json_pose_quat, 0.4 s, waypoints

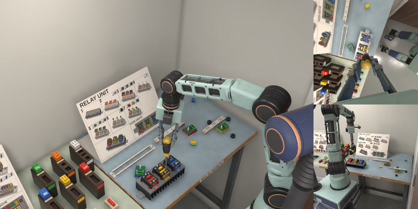R 449 157 277, 0 2 -100, -79 -62 -1, 31. Base. Camera -337 883 1382, 58 -49 -65, -62 -78 4
{"arm": {"position": [0.449, 0.157, 0.277], "rotation": [0.009, -0.900, 0.437, 0.007], "gripper": 0.031}, "base": [0.000, 0.000, 0.000]}

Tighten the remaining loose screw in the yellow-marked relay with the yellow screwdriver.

{"arm": {"position": [0.446, 0.154, 0.276], "rotation": [0.006, -1.000, 0.028, 0.013], "gripper": 0.022}}
